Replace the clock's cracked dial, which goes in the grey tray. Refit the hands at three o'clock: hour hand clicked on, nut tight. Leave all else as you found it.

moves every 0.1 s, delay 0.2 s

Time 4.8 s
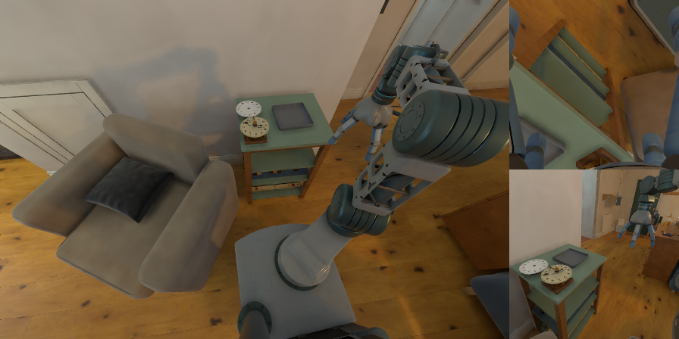C556 R594620365500600500402500483160t500407658i593500658m500593658r407500658e570546298

hold
B504500495
B515500483
B529499466
R501501502 B542498451
B552497442
B557497437
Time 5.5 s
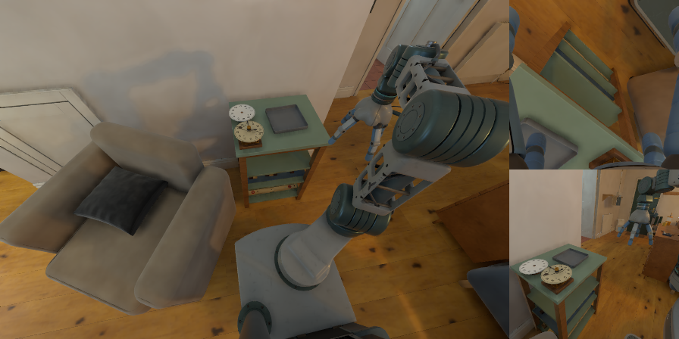C556 R594620365500600500402500483160t500407658i593500658m500593658r407500658e570546296

B558497436
B555497438
B548497445
B538498458
B526499474
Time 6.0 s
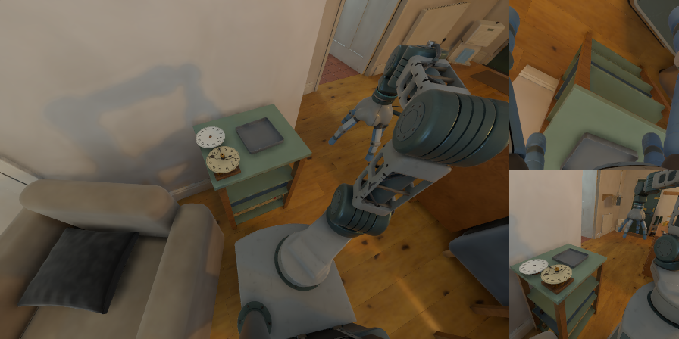C556 R594620365500600500402500483160t500407658i593500658m500593658r407500658e570546295

B511499490
R499499499
R499499498
hold
hold
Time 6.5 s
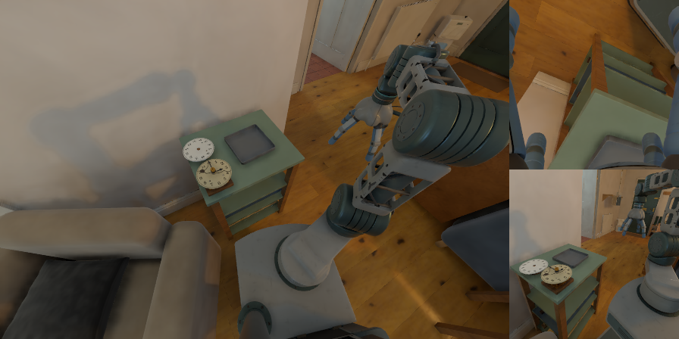C556 R594620365500600500402500483160t500407658i593500658m500593658r407500658e570546298

hold
R491500499500503500500t500504500i496500500m500496500r504500500 B500500500
R481500499500506500500t500512500i488500500m500488500r512500500
R465500498500511500500t500512500
R453500497500516500500t500511499i489500499m500489499r511500499
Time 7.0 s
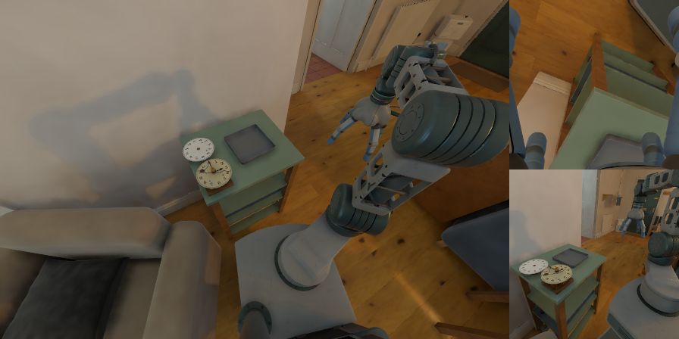C556 R592620365500600500401500486160t500409658i591500658m500591658r409500658e569546297

R443500496500520500500t500511499i490500499m500490499r510500499
R439500495500523500500t500512500i489500500m500489500r511500500
R437500495500525501500t500513500i488500500m500488500r512500500
R437500496500527501500t500513500i488500500m500488500r512500500
R437500496499528501500t500512500i488500500m500488500r512500500
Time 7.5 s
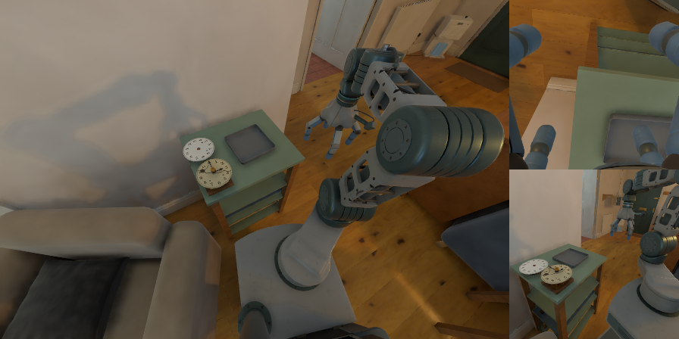C556 R565620363501600501402501520125t500429657i573500657m500573657r427500657e561546291

R437500496499528501500t500512500i488500500m500488500r512500500
R437501496500529501500t500511500i488500500m500488500r512500500
R437502495500530501500t500505500i488500500m500488500r512500500
R437502495500530501500t500504500i495500500m500495500r505500500
R437502496500530501500i495500500m500495500r505500500
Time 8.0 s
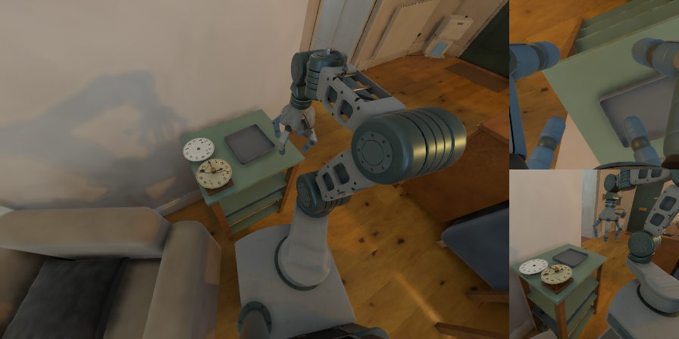C556 R531621360501600501425500567089t500448657i556500658m500556658r444500658e553548291

R437503496500529501500t500508499i490500498m500490498r510500498
R437504496500529501500t500501500i499500500m500499500r501500500
R437505496500528501500i500500501m500500501r500500501
R437507496500527501500i503500501m500503501r497500501
R438509496500526501500
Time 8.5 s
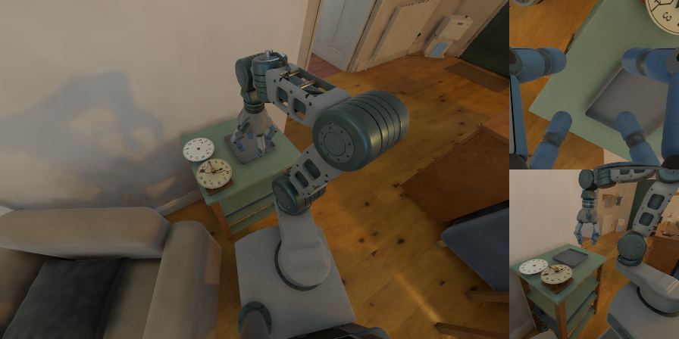C556 R498622358501600500471500596076t500453657i547500657m500547657r453500657e539547298

R439511496500525501500
R444515497500522501500
R452519497500519501500
R468520498501514501500
R483517500501508501500
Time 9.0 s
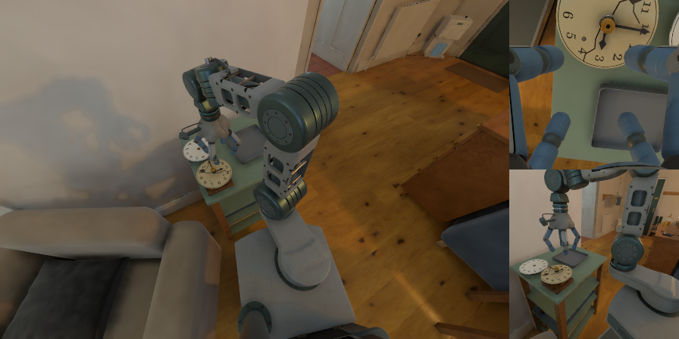C556 R466629356501600499515500599080t500451657i549500658m500549658r451500658e518546306

R495510501501504501500
R499504501
R500500500500500501500
hold
hold
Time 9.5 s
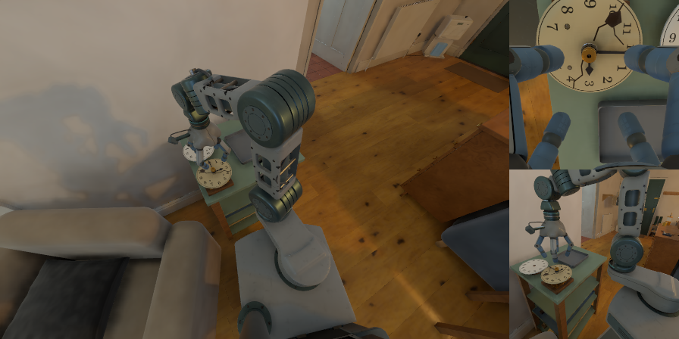C556 R459635355501600500526500597080t500451657i549500658m500549658r451500658e509546309

R499503497500516500500t500506500i493500500m500493500r506500500
R497506495500532500500t500512500i487500500m500487500r513500500
R497508495500541500500t500512500
R498508497500544500500t500512500i487500500m500487500r513500500
R499509498500546500500t500512500i487500500m500487500r513500500e494500497
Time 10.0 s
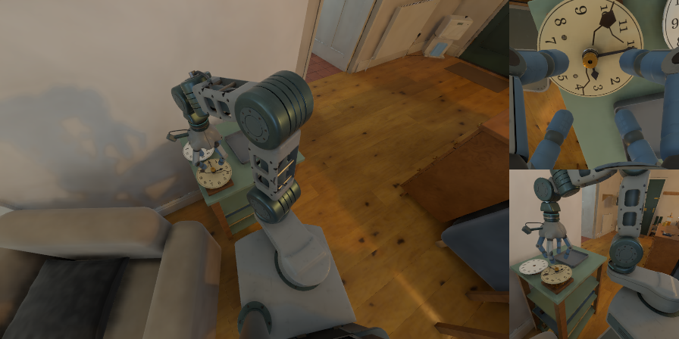C556 R459636354500600500553500585064t500459657i542500658m500542658r458500658e509546308

R499510498500546500500t500512500i488500500m500488500r512500500
R500510499500546500500t500508497i487500495m500487495r513500495
R500509499500546500500t500504500i495500500m500496500r505500500
R500509500500543500500t500509497i486500494m500486494r514500494
R500509500501538500500t500518492i474500486m500473486r526500486
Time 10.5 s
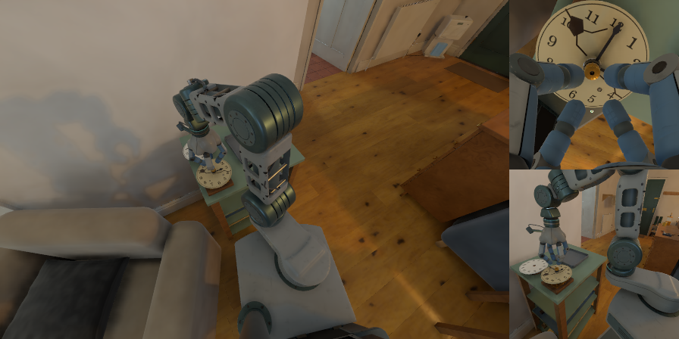C556 R458641353500600500599500516030t500475656i524500656m500524656r476500656e504546306

R500506500501523500500t500503499i495500498m500495498r505500498
R500502499500508500500t500492503i511500505m500511505r489500505
Rt500489505
Rt500494503
R500501500
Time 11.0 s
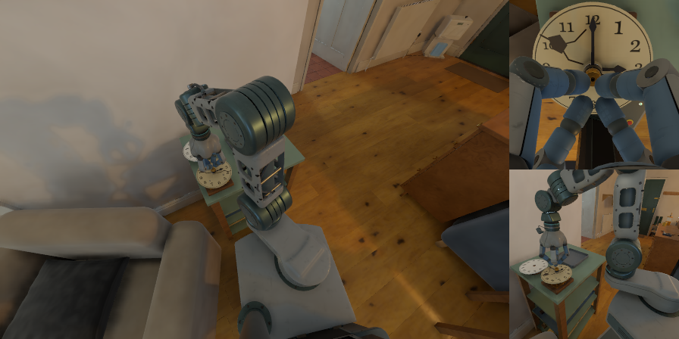C556 R458644353500600500596500472020t500479655i518500654m500518655r482500654e501547305

R500509500500500500500
R499516500500501500500
R499518500
R500516499t500505500i496500500m500496500r504500500
R501509500
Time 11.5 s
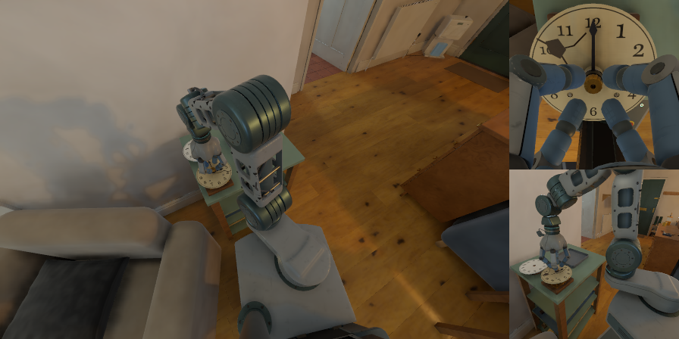C556 R458649353500600500596500471029t500476657i524500657m500524657r476500657e500547306

R500503500501499500500t500505500i496500500m500496500r504500500
Rt500505500i496500500m500496500r504500500
R500500500500499500500t500505500i496500500m500496500r504500500
Rt500505500i496500500m500496500r504500500
Rt500500499i496500500m500498500r499500500
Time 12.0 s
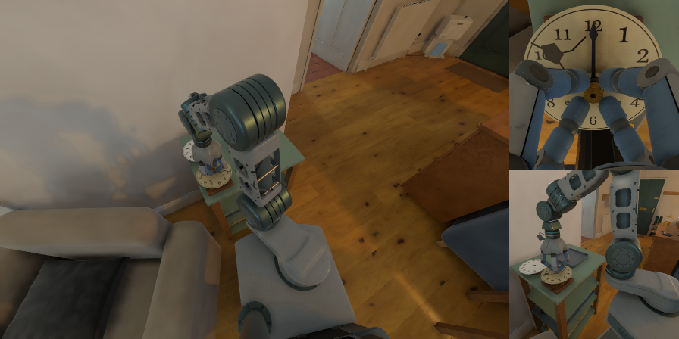C556 R458652353500600500596500472018t500482658i519500657m500519657r481500657e498547308

Rt500499499i496500500m500501500r499500500
Rt500504498i498500498m500496498r504500498
R500500500500498500500t500508497i494500496m500492496r510500496
R500500499500493500500i495500497
R500499499500484500500t500507497i493500497m500491496r510500496
R501499500500467500500i493500497
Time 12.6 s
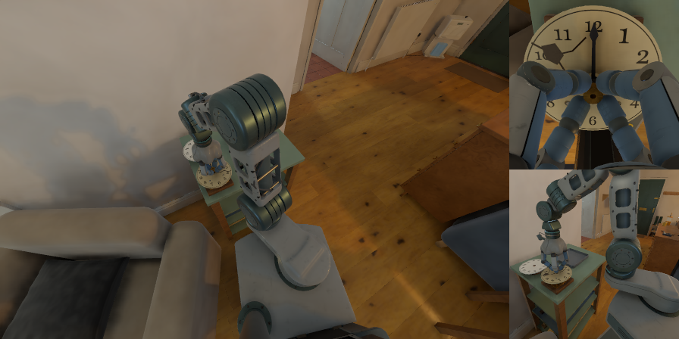C556 R458652353500600500596500474015t500484657i516500657m500518657r481500657e498547308

R501499500500452500500t500507497i492500496m500490496
R501499500500445500500t500508497i491500496m500489495r511500495
R501499500500443500500t500509496i490500495r512500494
R501500500500443500500m500489494r513500494
R501500500500443500500
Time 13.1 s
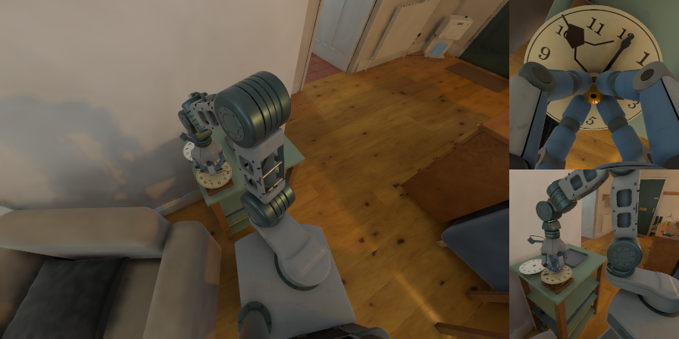C556 R458652353500600500593500538014t500484658i516500657m500517657r482500657e501547310

R501499500500444500500r512500494
R501499501500444500500
R501499501500443500500
R501499501500443500500
R501499501500443500500
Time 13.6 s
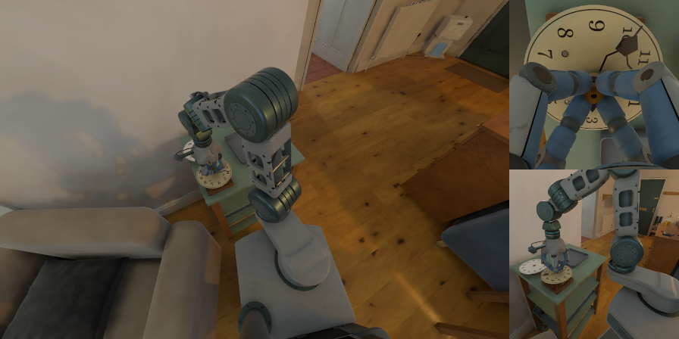C556 R458652353500600500514500599014t500484658i516500657m500517657r483500657e504548313

R501499501500443500500
R501499501500443500500
R500499502501444500500
R500499502501444500500
R500499502500443500500
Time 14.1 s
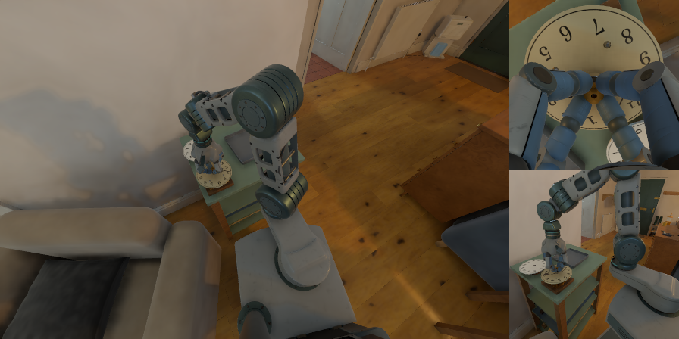C556 R458652352500600500421500561014t500484657i516500657m500517657r483500657e507548316

R500499502500443500500
R500499501500443500500
R499499501501443500500
R499499501501443501500
R499499501500444501500
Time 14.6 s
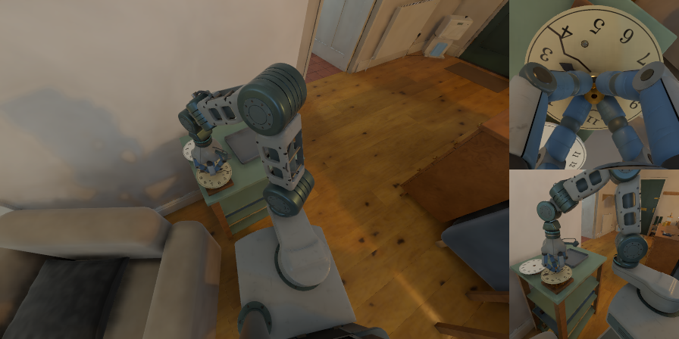C556 R458652353500600500407500463014t500485657i516500657m500517657r483500657e509549319

R499499501500444500500
R499499500500443500500
R499499500500444500500
R500499500500450500500
R500499500500459500500
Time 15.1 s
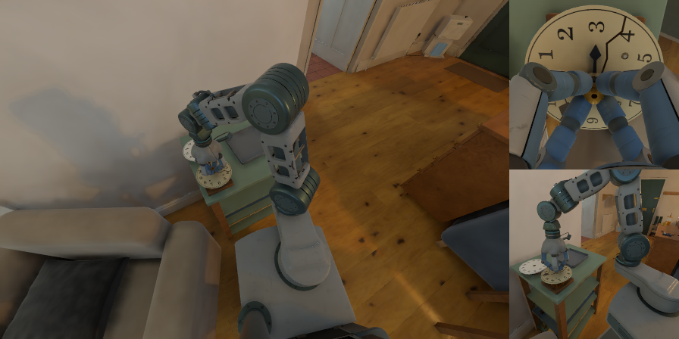C556 R458652353500600500485500401014t500484657i516500657m500517657r483500657e511550320

R500500500500476500500
R500500500500491501500
hold
hold
R500499499500500500500t500506497i492500496m500491496r509500496
